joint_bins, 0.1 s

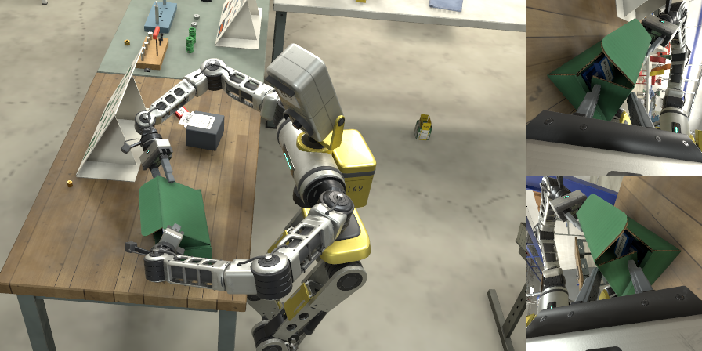R joints 97 51 -110 89 -18 63 -24, 445 -111 982, -21 87 -45, 46 -32 -83, 48. L joints 101 47 -116 85 -12 67 -30, 450 110 982, -25 -86 -44, -47 -29 83, 48. Torso joints 370. Base. Camera 547 1280 2199, -21 -73 -65, -97 22 7

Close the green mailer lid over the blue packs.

128 128 128 128 128 128 128 111 128 128 128 128 128 128 128 112 128 128 128 128
